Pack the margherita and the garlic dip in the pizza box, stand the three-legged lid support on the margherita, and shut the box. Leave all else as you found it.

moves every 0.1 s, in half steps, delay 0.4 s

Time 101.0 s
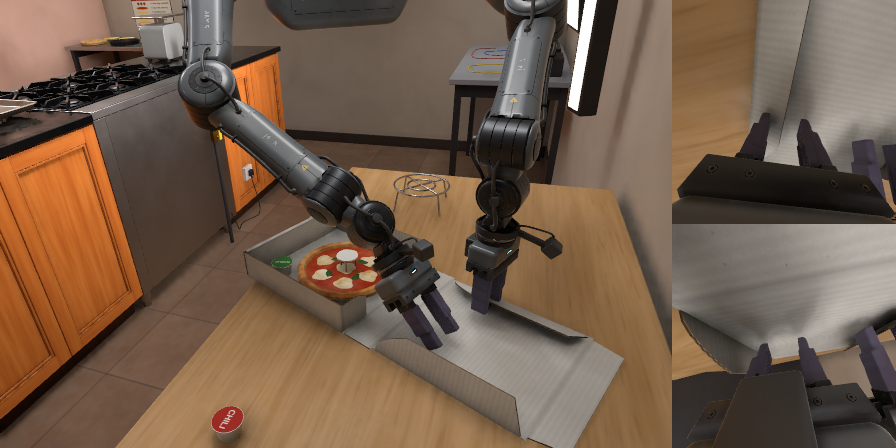C529 R540629397551572452568500573040e444544461 L564632422496600497432495427039e592518478

R504394498489490488500 L506404502488510505500e555442527
R504394498487490487500 L500402500486510507500e551448532
R503400500487490487500 L498402496486510507500e544448531
R503406500489492488500 L498400496485510506500
R503428500492494491500 L498404496486510504500
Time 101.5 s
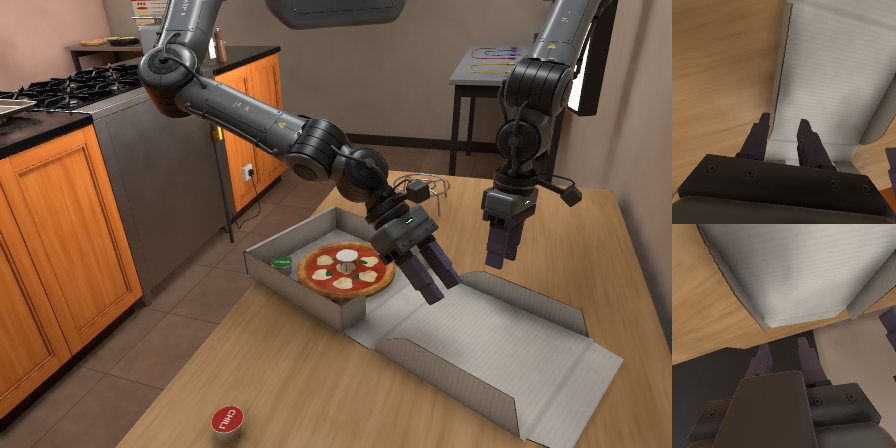C529 R539600395557566450565501576040e429534455 L570609427491599487429485431039e617501488

R503452500494494492500 L498414499488510505500
R501476498 L497434497491508505500
L498456499495504503500
L498478499
hold
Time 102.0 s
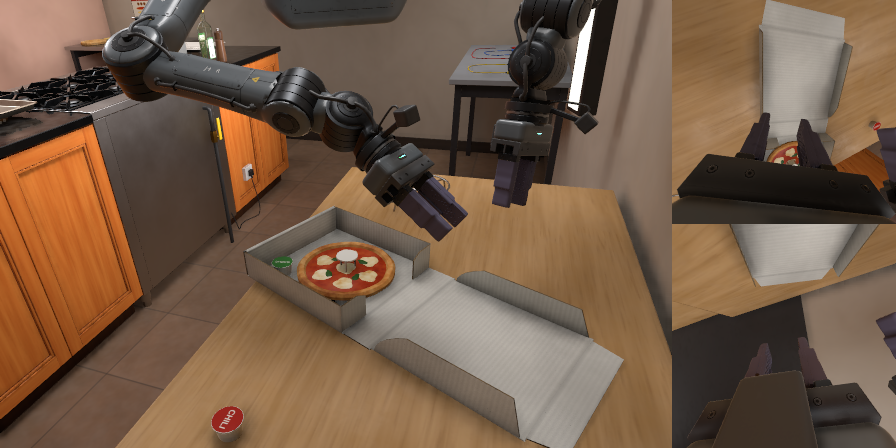C529 R540577395566555449560502580040e421529454 L570584427485596476425473440039e626491495

hold
L500502500
hold
hold
R502502501
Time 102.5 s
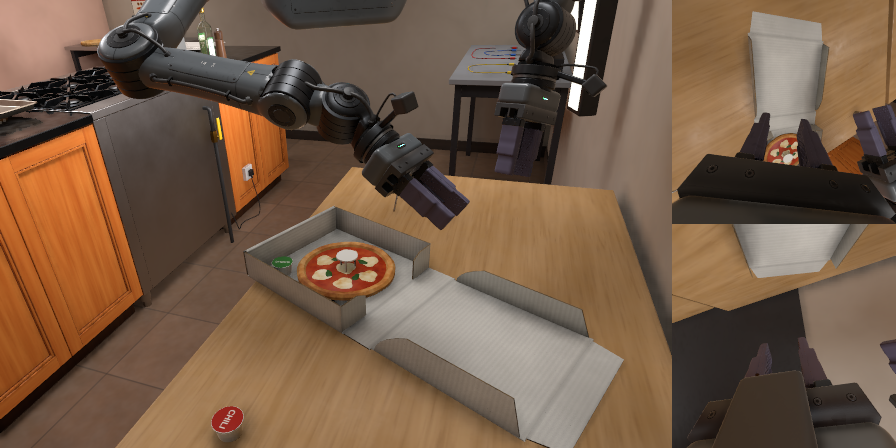C529 R540574395568553449559502581040e420528454 L569573426481594472423468445039e629486499

L501502498
hold
L498500499
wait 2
B496500496
B486501483
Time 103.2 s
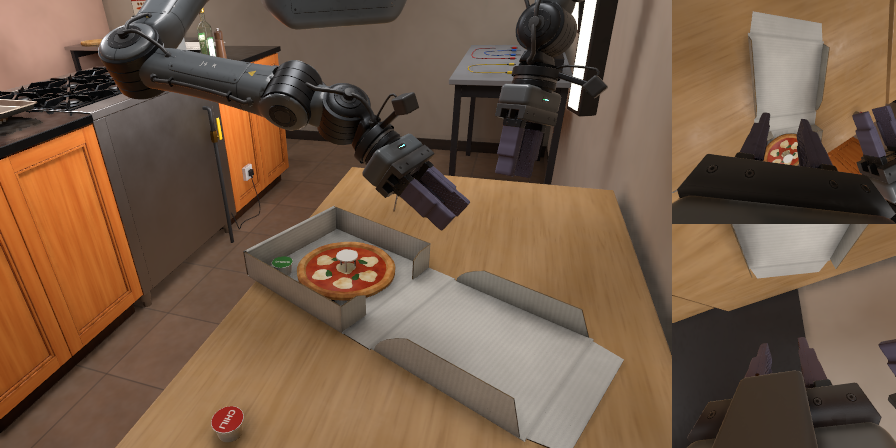C529 R540574395568553449559502581040e420528454 L569573426481594472423468445039e629487499

B471502466
R498504506 L498504506 B458503451
B450504441
B448505438
B450504440
